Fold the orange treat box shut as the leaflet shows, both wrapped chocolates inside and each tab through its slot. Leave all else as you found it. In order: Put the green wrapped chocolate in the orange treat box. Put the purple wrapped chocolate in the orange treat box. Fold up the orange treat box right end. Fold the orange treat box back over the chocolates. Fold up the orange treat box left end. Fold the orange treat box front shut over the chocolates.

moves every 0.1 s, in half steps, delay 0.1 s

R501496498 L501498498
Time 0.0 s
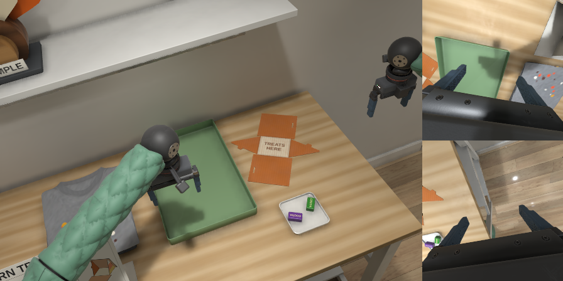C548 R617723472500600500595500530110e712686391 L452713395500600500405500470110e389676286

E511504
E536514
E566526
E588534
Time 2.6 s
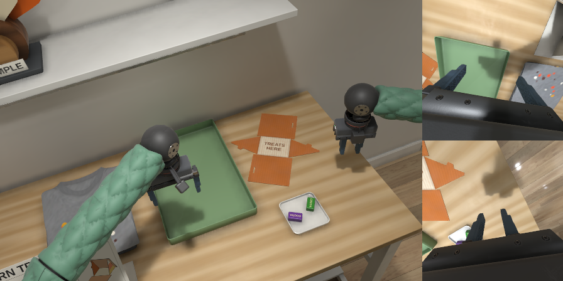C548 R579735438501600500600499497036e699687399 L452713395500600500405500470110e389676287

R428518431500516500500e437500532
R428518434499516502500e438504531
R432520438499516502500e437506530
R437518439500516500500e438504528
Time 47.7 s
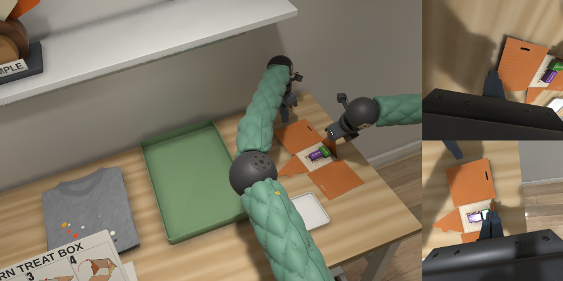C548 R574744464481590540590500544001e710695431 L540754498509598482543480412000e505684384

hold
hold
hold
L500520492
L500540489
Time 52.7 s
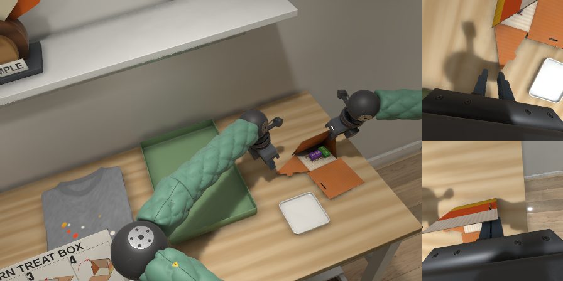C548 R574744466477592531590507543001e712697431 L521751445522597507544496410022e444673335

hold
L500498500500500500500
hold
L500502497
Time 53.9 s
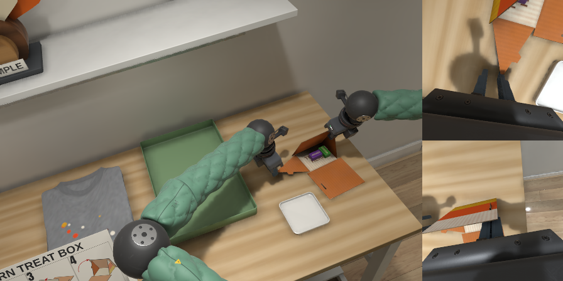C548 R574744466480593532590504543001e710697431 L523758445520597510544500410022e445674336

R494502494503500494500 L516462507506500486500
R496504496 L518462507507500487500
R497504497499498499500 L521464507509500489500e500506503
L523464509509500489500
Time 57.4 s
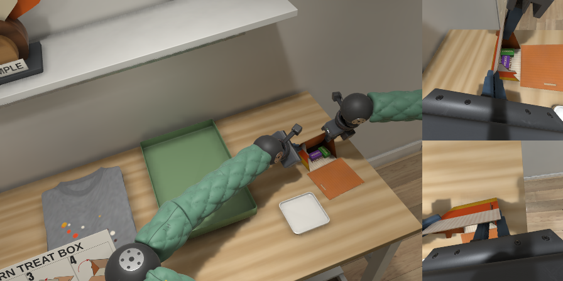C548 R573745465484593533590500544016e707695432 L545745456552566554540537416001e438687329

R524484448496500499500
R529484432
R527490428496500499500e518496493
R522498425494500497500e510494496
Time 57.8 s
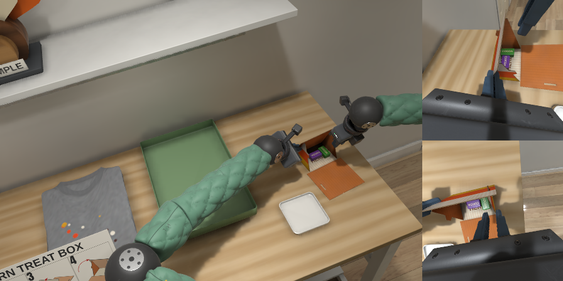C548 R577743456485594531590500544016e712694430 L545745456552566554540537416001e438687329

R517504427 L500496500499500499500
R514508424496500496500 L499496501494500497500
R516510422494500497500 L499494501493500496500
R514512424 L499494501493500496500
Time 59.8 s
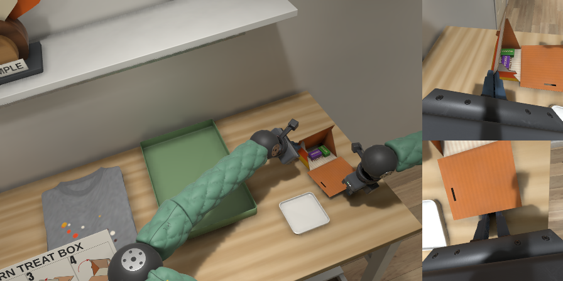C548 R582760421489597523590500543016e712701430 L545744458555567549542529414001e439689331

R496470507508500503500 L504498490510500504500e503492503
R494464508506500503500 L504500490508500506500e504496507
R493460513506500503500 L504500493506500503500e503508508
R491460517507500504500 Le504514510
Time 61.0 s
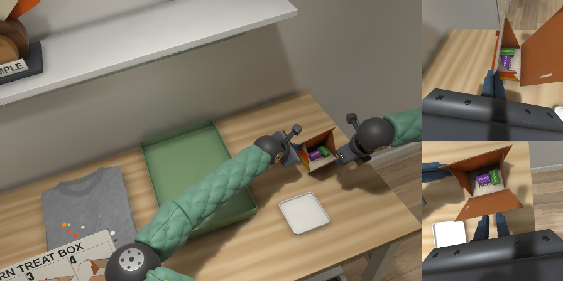C548 R575739437483592535590500543016e709691431 L545745456552565555541537417001e438687329

R480498542520500509500
R481500541518500510500
R481502538513500507500
R484502532506500503500
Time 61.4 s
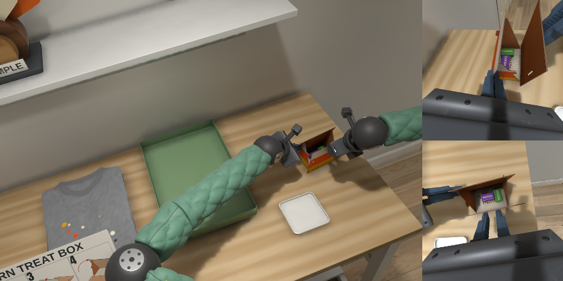C548 R570738447477585548590500543016e708692431 L545745456552565555541537417001e438687329

R490500518
R497498503501500501500
hold
hold
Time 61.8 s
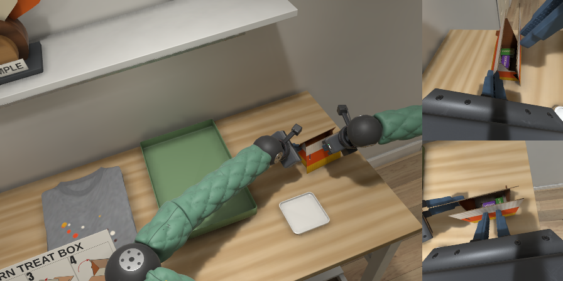C548 R568739451476583550590500543016e707694432 L545745456552565555541537417001e438687329

hold
hold
R497500508500498500500
R493502516e490504504
R493502516500498500500
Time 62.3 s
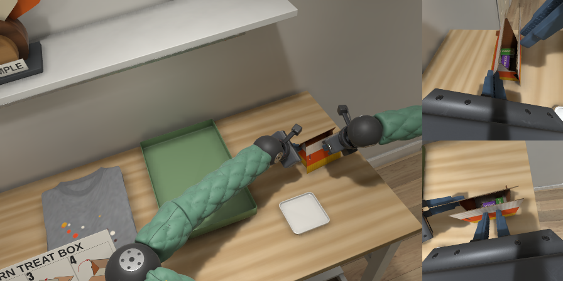C548 R568739452475583550590500544016e707694432 L545745456552565555541537417001e438687329

R494502514
R494504511
R494502511
hold
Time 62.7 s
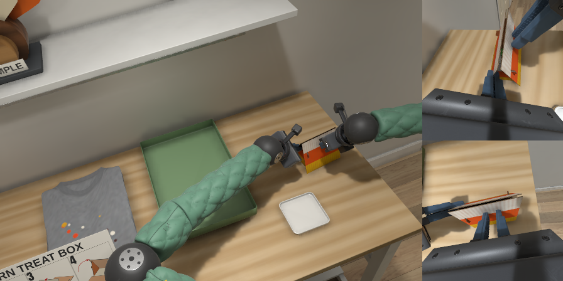C548 R566741455475583549589500545016e706694432 L545745456552565555541537417001e438686329

hold
hold
R509490483500500500540 L501498496499500501523
R516480468500500500540
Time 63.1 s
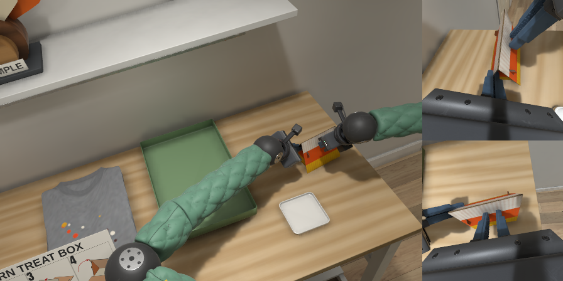C548 R566741456475583549589500545016e705694433 L545745457552565555541537417001e438686330

R523470458501500501540 L501498496500502500500
R528466455501500499526e518484493 L501494496
R531460461e520480492 L493486490
R531452469500500500500e521484490 L485476482
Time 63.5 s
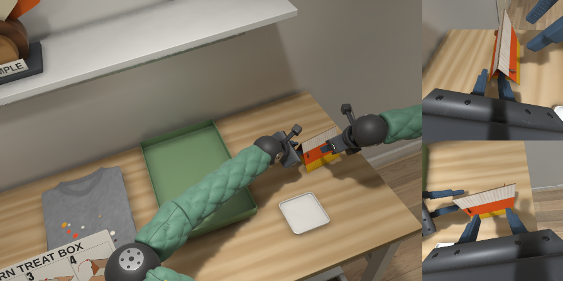C548 R570736448475583550589500545057e709692431 L545745456553565554541537416024e438687329

R531450475e523484489 L477468474
R530448476e523482489 L475462469
R530450479e523484489 L473456470
R527454482 L476450473
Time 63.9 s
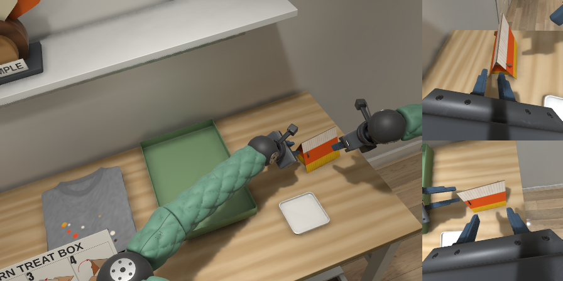C548 R577725442475583550589500545060e716686428 L540739451552565554541537416024e434685322

R517474489 L479450476
L480450477e493490482
L482450479e493484479
L483452480e494490483
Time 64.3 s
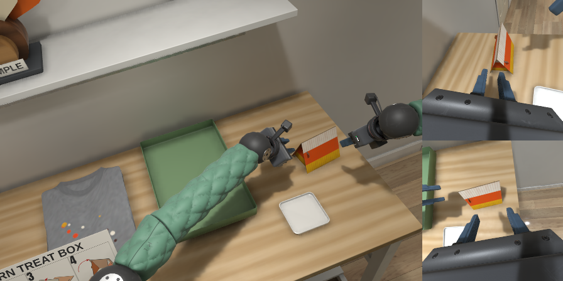C548 R581720440475583550589500545060e719684426 L535728446552565554541537416024e431682315

L489470486e497504494
hold
R501498499
hold
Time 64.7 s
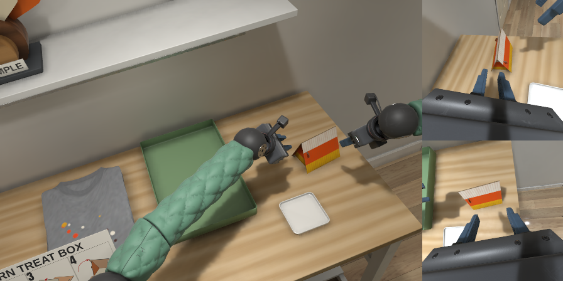C548 R581720440475583550589500545060e719684426 L533722443553565554540537416024e430680311

hold
L503496497
R503496497
L504496499
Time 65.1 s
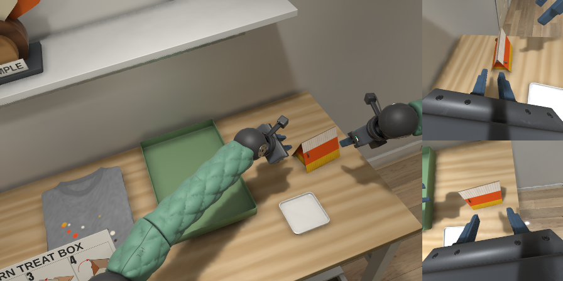C548 R581720440475583550589500545060e719684426 L533722443553565554540537416024e430680311

L504496499
hold
hold
hold
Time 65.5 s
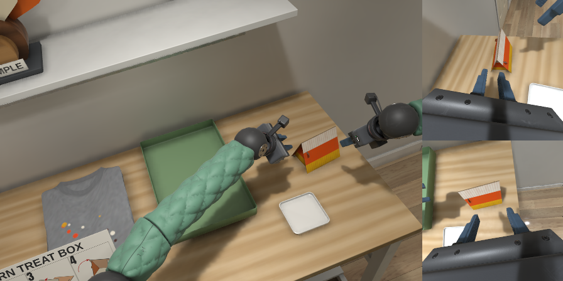C548 R581720440475583550589500545060e719684426 L533722443553565554540537416024e430680311

hold
hold
hold
hold
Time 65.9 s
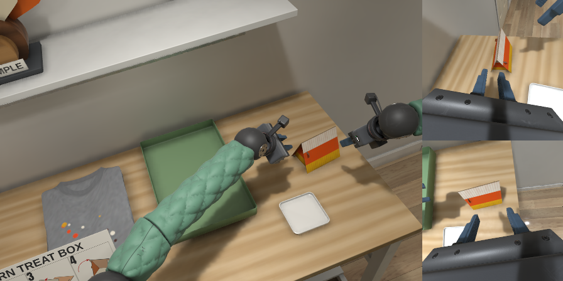C548 R581720440475583550589500545060e719684426 L533722443553565554540537416024e430680311

hold
hold
hold
hold
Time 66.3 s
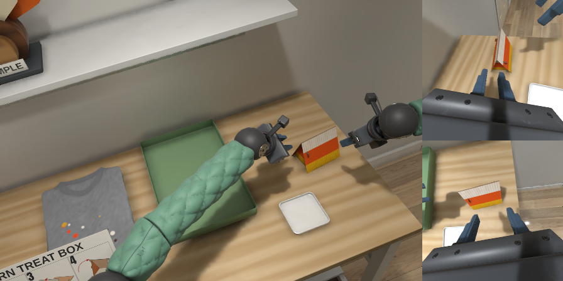C548 R581720440475583550589500545060e719684426 L533722443553565554540537416024e430680311

done
